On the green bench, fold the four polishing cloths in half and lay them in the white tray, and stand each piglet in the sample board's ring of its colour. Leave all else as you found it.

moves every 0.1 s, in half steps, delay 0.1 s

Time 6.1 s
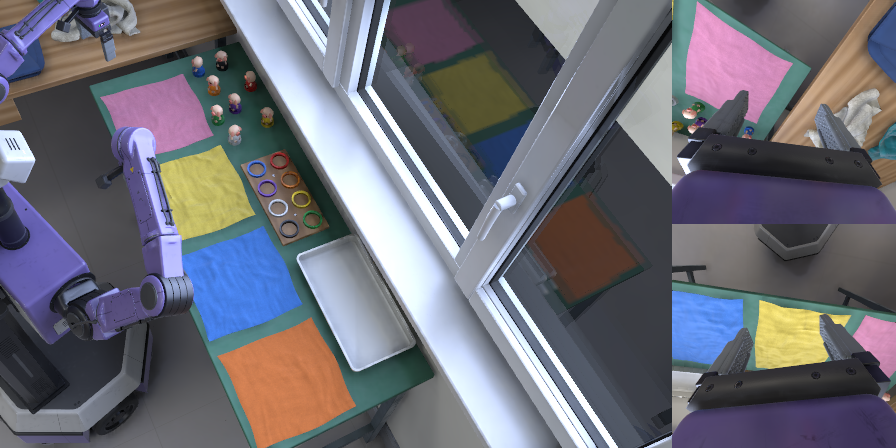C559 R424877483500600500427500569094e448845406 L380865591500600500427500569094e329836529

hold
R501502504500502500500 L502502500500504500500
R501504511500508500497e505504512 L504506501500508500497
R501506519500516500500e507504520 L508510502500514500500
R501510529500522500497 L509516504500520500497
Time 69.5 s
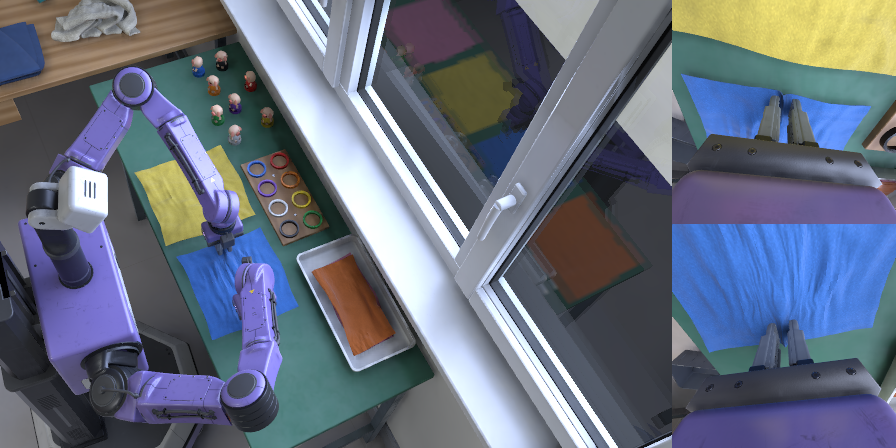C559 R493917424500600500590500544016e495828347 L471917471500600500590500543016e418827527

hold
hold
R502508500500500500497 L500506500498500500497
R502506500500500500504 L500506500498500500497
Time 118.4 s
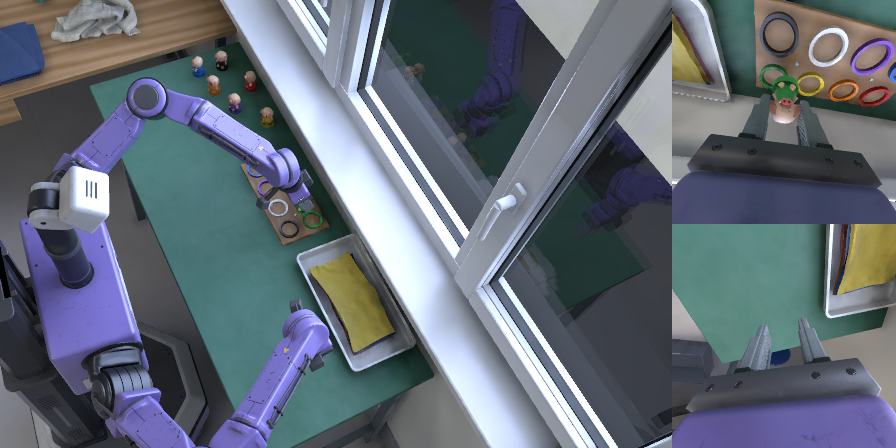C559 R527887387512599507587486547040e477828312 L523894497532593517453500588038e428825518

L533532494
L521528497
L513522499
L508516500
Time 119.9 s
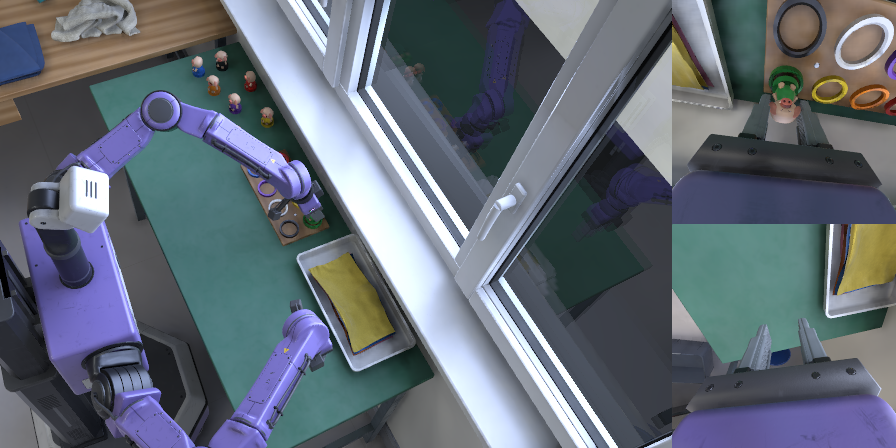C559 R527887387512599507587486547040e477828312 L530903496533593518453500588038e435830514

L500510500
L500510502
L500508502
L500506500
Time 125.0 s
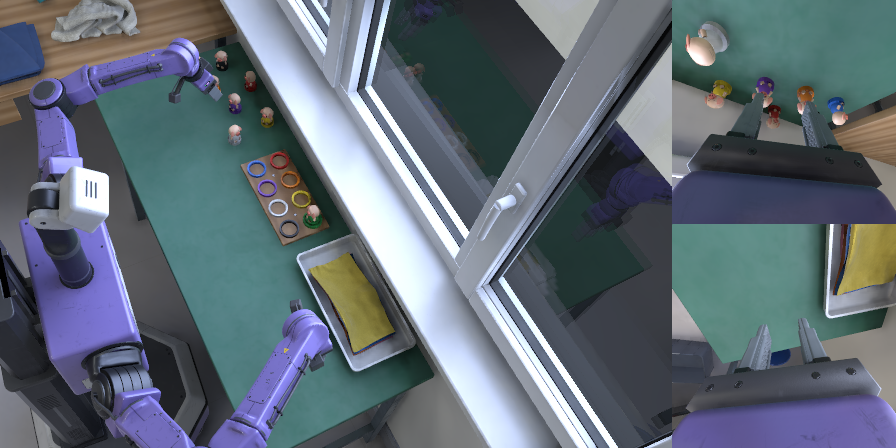C559 R527887387512599507587486547040e477828312 L452893586527591530424501565054e361862541

L491522560500490502500
L496522550500492500500
L499518537500492500500
L499514527
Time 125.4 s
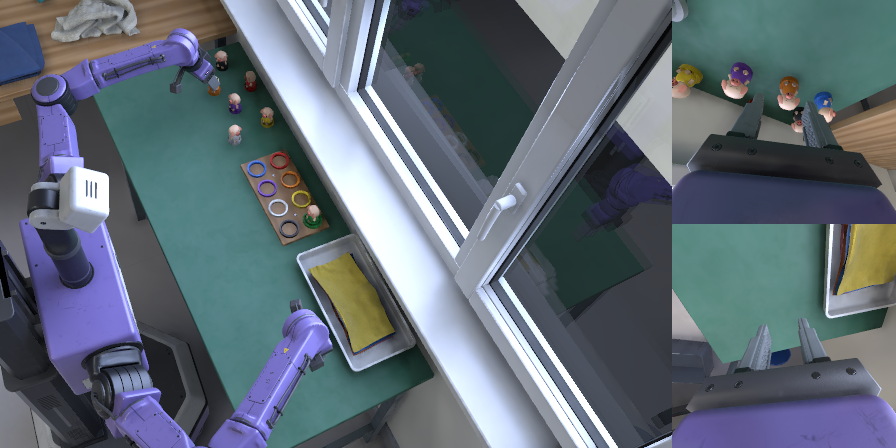C559 R527887387512599507587486547040e477828312 L450896597524592532420500560054e363858542

L500508515
hold
hold
L500500500
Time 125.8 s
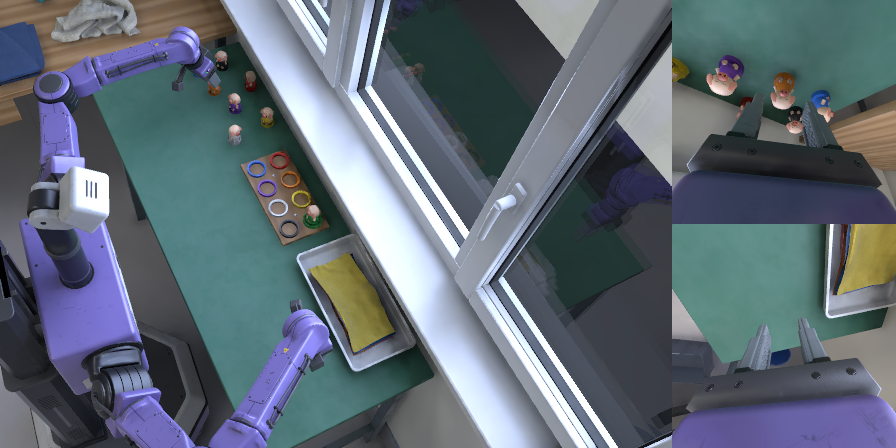C559 R527887387512599507587486547040e477828312 L450898601523592533419500559054e364856542

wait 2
L503508503
L504516507
L507530512500500498500
L511536515
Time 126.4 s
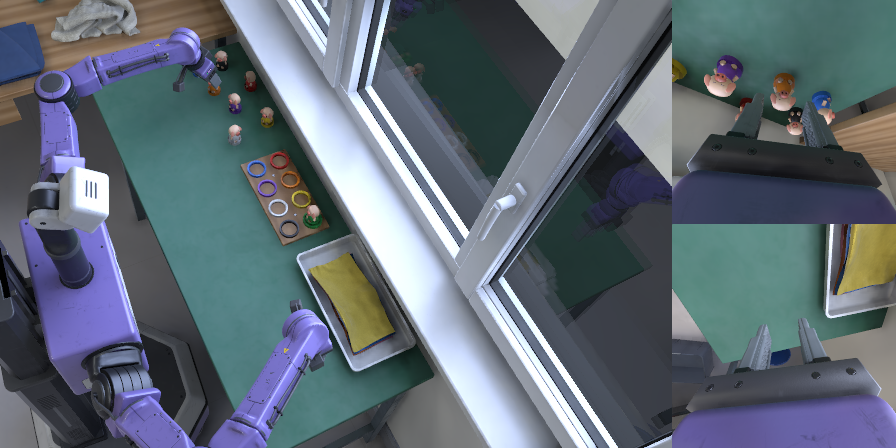C559 R527887387512599507587486547040e477828312 L450900601523592533419500558054e364856542

L513538516
L511534513
L508526510
L506518508
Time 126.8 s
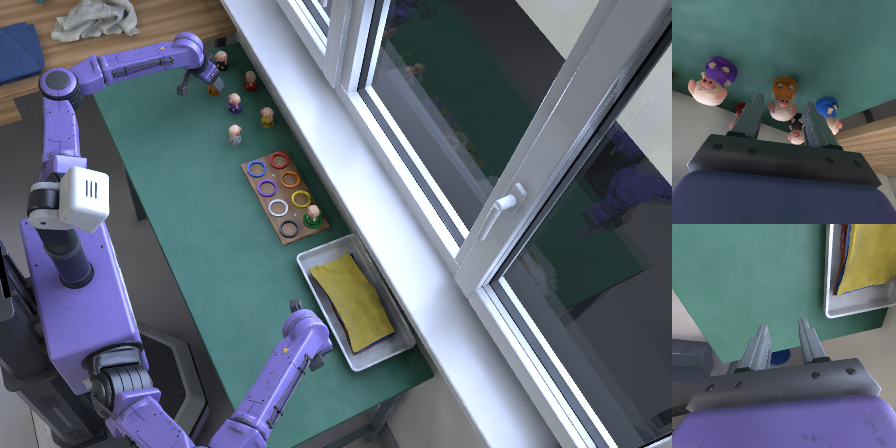C559 R527887387512599507587486547040e477828312 L452906604524591533419500558054e367853542

L503510505
hold
hold
hold
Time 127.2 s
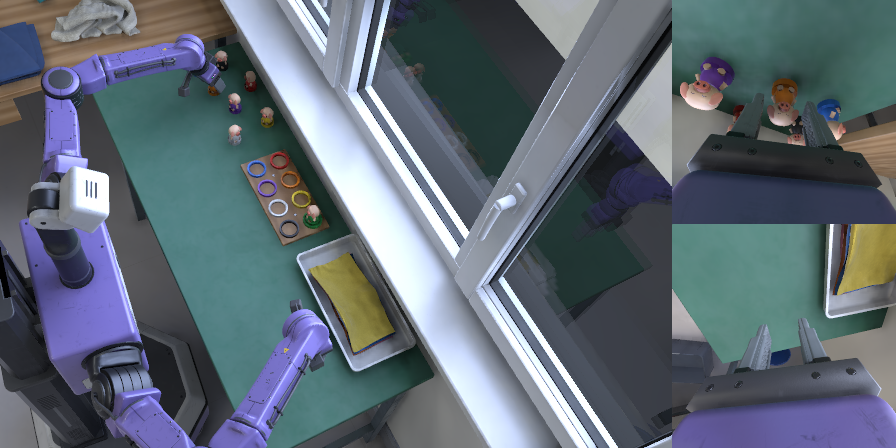C559 R527887387512599507587486547040e477828312 L453908605524591533419500559054e368852543

hold
L500500498502498500496
hold
L500500500500500500496
hold
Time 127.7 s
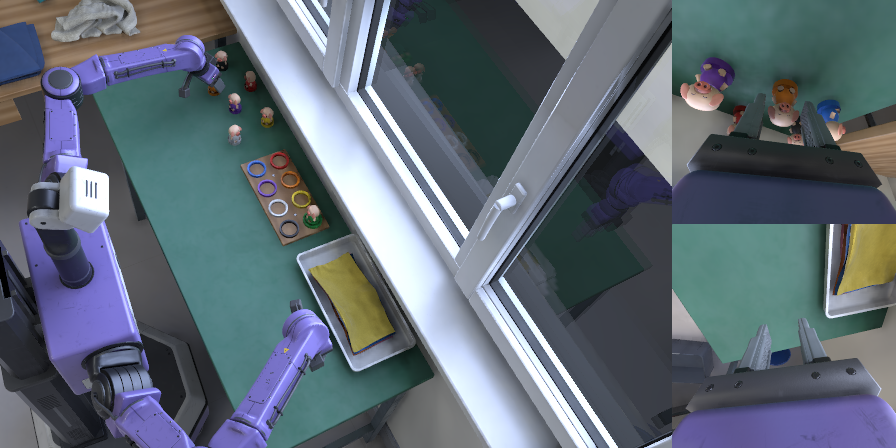C559 R527887387512599507587486547040e477828312 L453908605524591534418500558046e368852543

L500500500500500500496
L500500500
L500500500500500500496
hold
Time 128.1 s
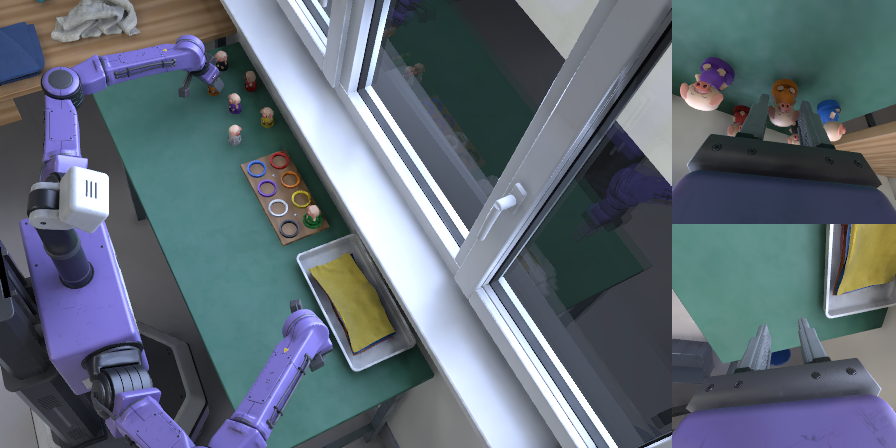C559 R527887387512599507587486547040e477828312 L453908605524591533419500558039e368852543

L500500500500500500496
hold
L500500500500500500496
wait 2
L498496500
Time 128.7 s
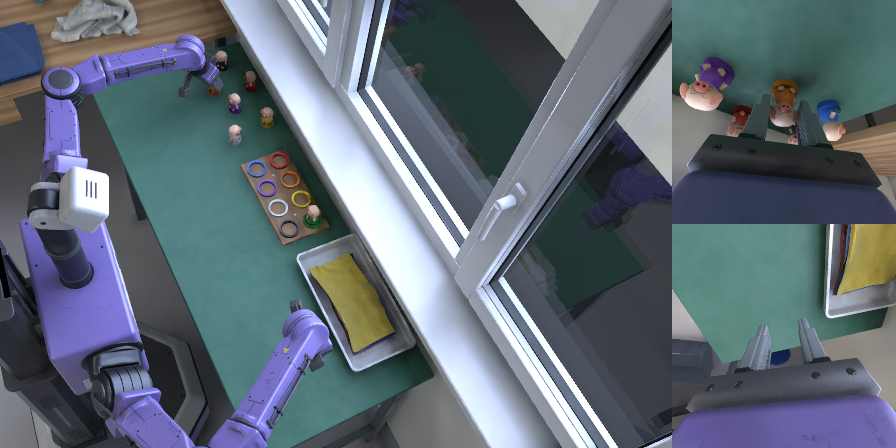C559 R527887387512599507587486547040e477828312 L453908605524591533419500558038e368852543

L497490497
L497478497
L497464495
L500452494
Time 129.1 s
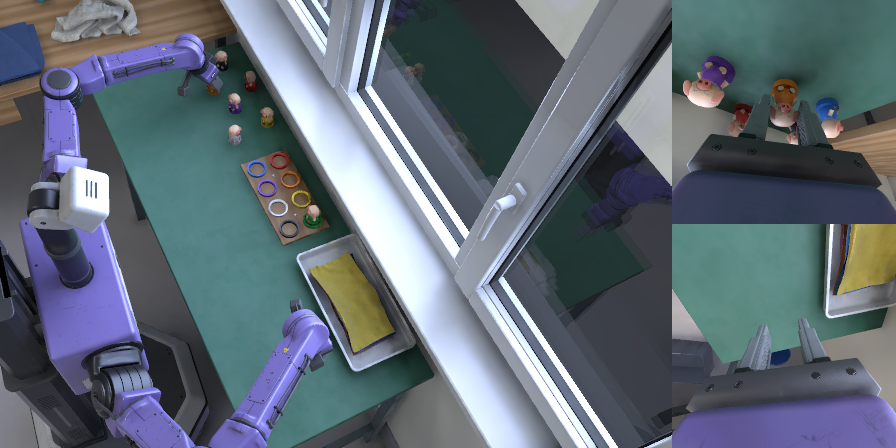C559 R527887387512599507587486547040e477828312 L452906604524591533419500558038e367853543

L501442490
L503434478500502500500
L509430463500504500500
L518440445500508500500
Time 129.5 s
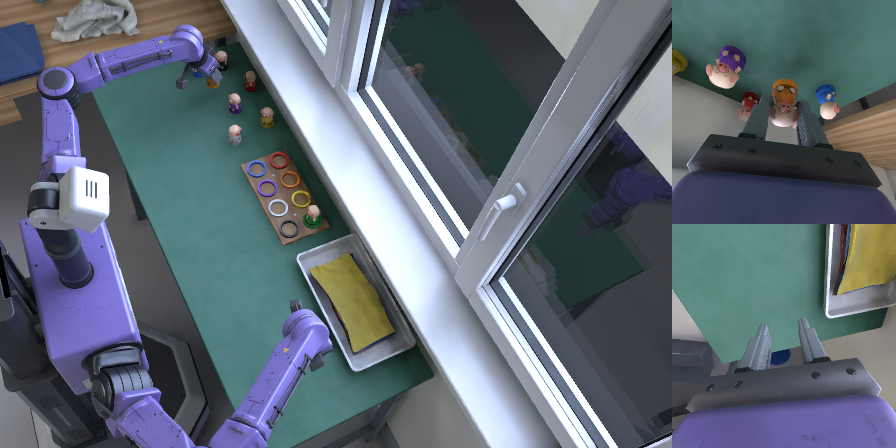C559 R527887387512599507587486547040e477828312 L453896602524591533419500559038e367852542

L528452431500510500500
L536472422500512500500
L542488416500516500500
L546498406500518500500
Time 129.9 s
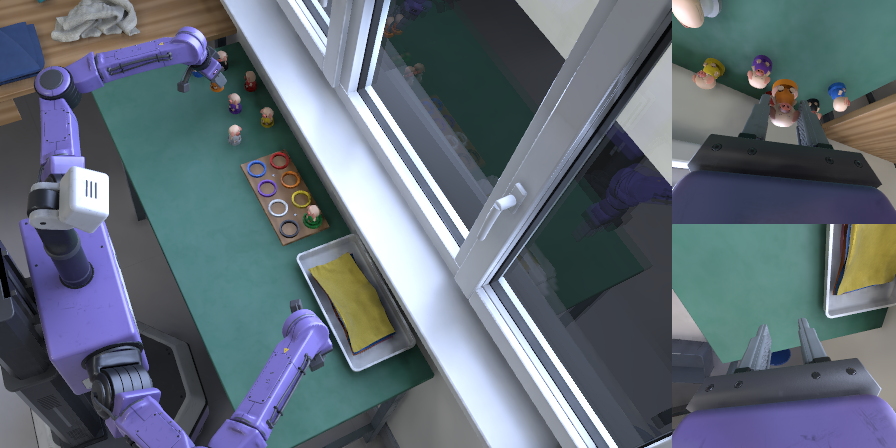C559 R527887387512599507587486547040e477828312 L458888590526591532423500563038e366851542

L552502400500522500500e514486501
L558500393500524500500e522478501
L563502388498526500500
L566502385498526500500
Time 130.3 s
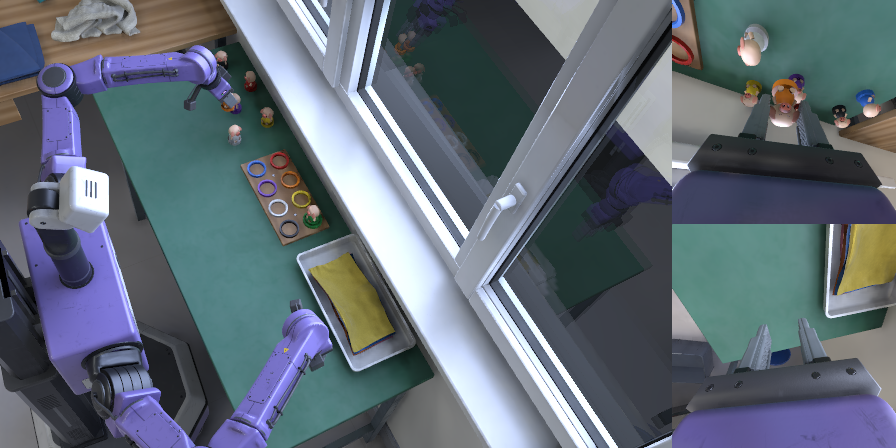C559 R527887387512599507587486547040e477828312 L467889573530591529432499573038e368849542

L568502385498526500500
L570502388500524500500
L571502392500524500500
L569502398498520500500e567450486
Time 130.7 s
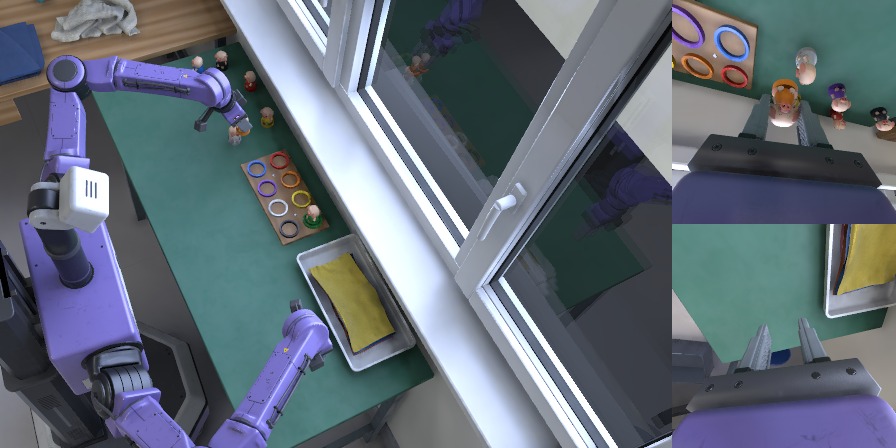C559 R527887387512599507587486547040e477828312 L479889553534591524443499582038e376840542

L569502406498518500500e568458484
L566502418e570464483
L565504430499508498500
L566510442
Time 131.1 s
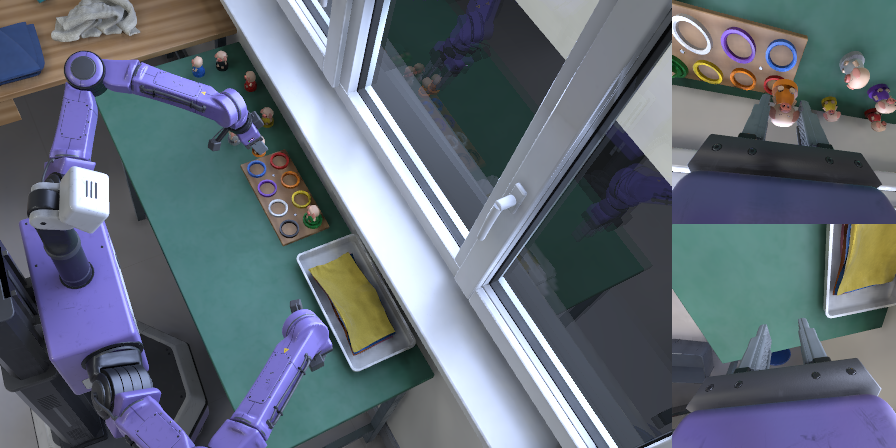C559 R527887387512599507587486547040e477828312 L491890537535591520451500587038e388832539

L569518456
L572524469
L569530478
L560534484
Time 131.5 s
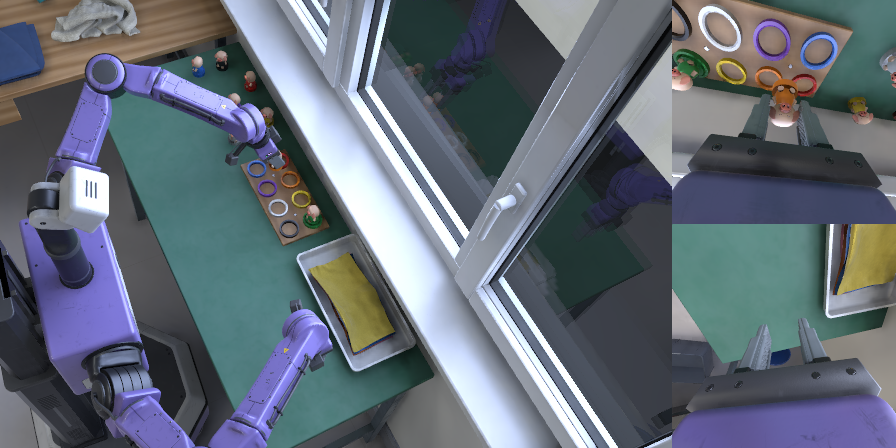C559 R527887387512599507587486547040e477828312 L503893529536591519452500588038e401827535

L548536489
L534532494e537514491
L524528496e526516496
L513522499
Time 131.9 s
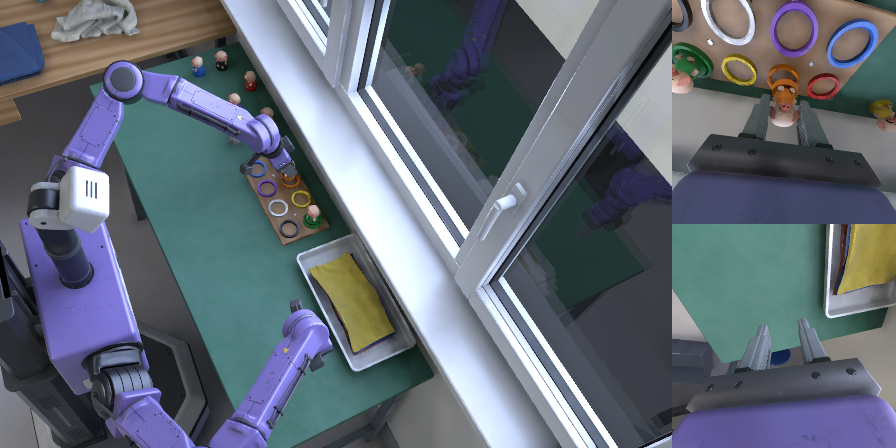C559 R527887387512599507587486547040e477828312 L512899527536591519453500588038e411828532

L507516498
hold
L502504500502500500500
hold
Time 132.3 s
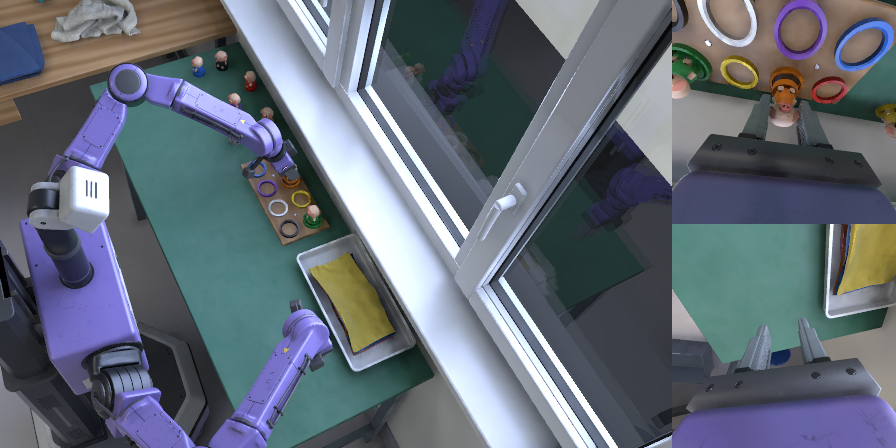C559 R527887387512599507587486547040e477828312 L513902527536591519452500588038e413830531

L500500502
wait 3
L500500500
L500502500
L498506500
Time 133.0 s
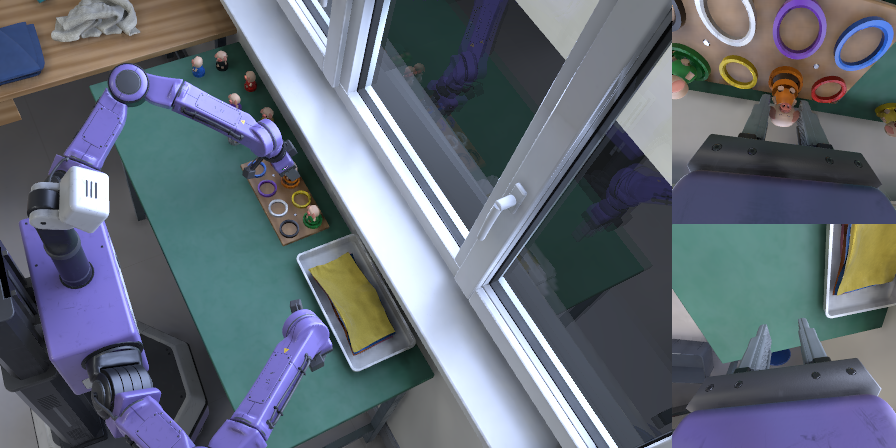C559 R527887387512599507587486547040e477828312 L513902527536591520452500588038e413830531

L498508500
L498510500
L500510500
L500510500
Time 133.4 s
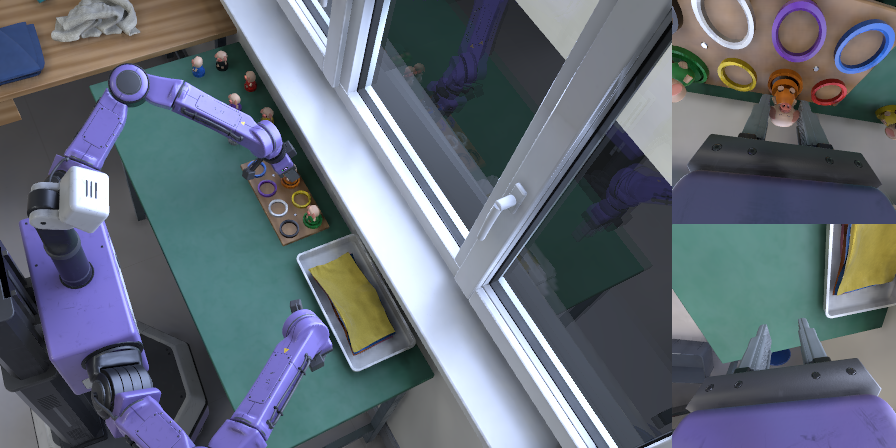C559 R527887387512599507587486547040e477828312 L513904527536591520452500588038e413830531

L500508500
L500506500
L500506500
L500506500
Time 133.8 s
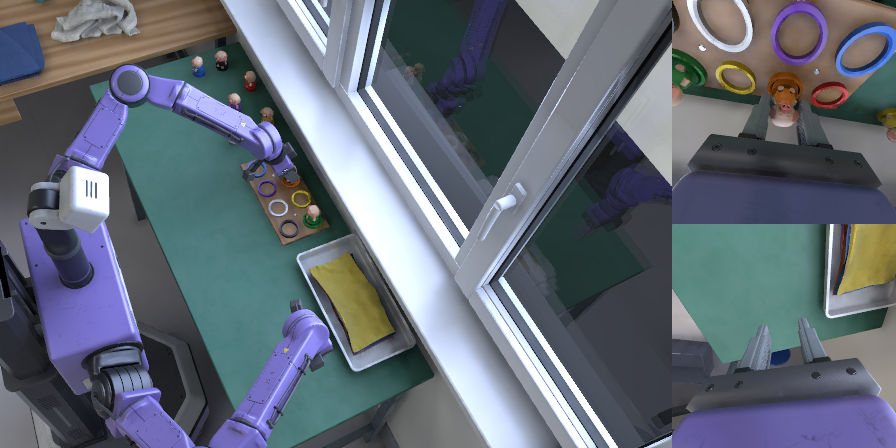C559 R527887387512599507587486547040e477828312 L513905527536591520452500588038e414830531

hold
L500504500
hold
hold
L500502500498500500510
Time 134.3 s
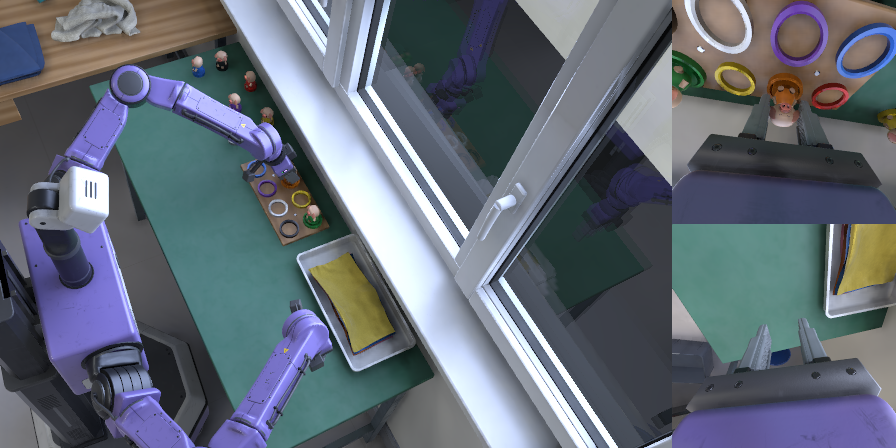C559 R527887387512599507587486547040e477828312 L513906527536591520452500588038e414831531

hold
hold
L500500500500500500500
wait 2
L497490497
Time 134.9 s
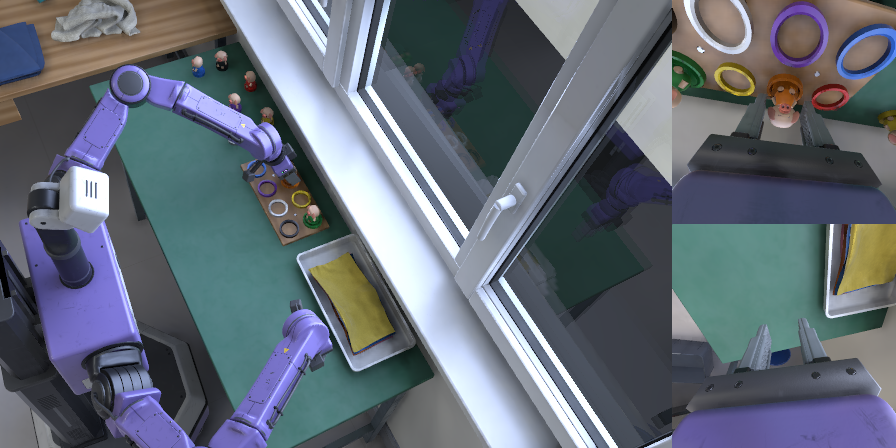C559 R527887387512599507587486547040e477828312 L513906527536591520452500588048e414831531

L491482494
L486468490
L482460491
L480454497e474488506
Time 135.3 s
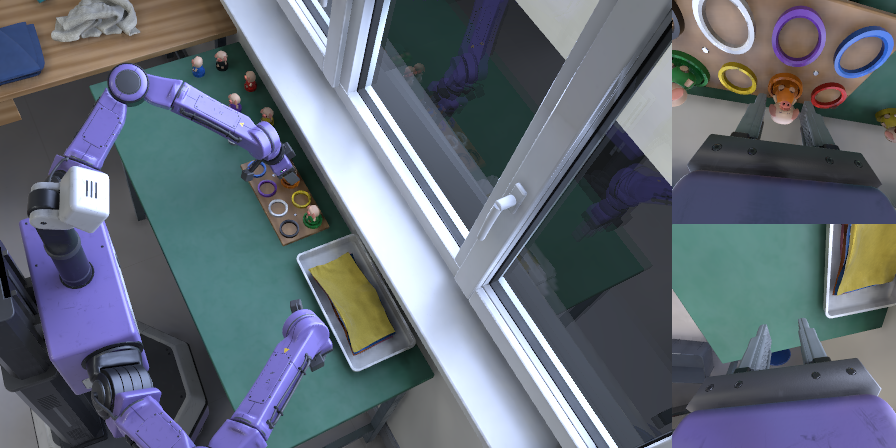C559 R527887387512599507587486547040e477828312 L512903526536591520453500588048e412829531

L473456508
L458458527500500498500
L443460545
L431470561501500496500
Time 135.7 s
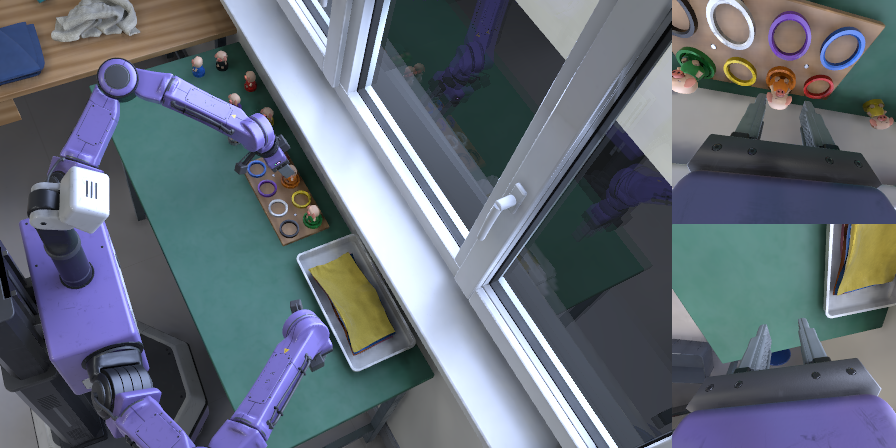C559 R527887387512599507587486547040e477828312 L507896527537591520453500588048e406827533

L429480571501502496503e409532535
L430492581501502494500e409548535
L431498592503504495503e405560532
L434502605504508493500e407568526
